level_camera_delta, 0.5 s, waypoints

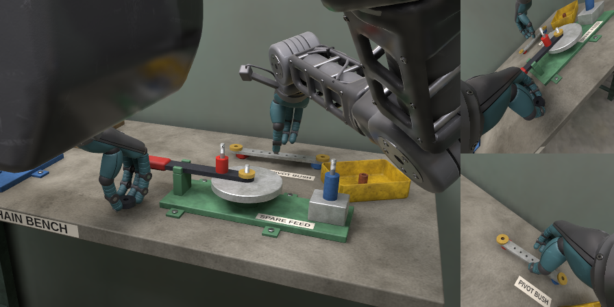R 100 337 900, -8 99 6, 20 -4 98, 35, tips 15 22 124, 21 72 126, 4 72 125, -12 73 121. L -161 357 684, 0 100 -1, -60 -1 -80, 23, tips 15 -28 124, 22 -65 125, 4 -66 126, -13 -59 122. Base. Camera 383, 0 38 93, 100 -1 0

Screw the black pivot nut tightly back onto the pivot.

R500500500500500500501t500500500i500500500m500500500r500501500 L516403503500498500485t501485496i499509497m500507498r500500500 B500500500
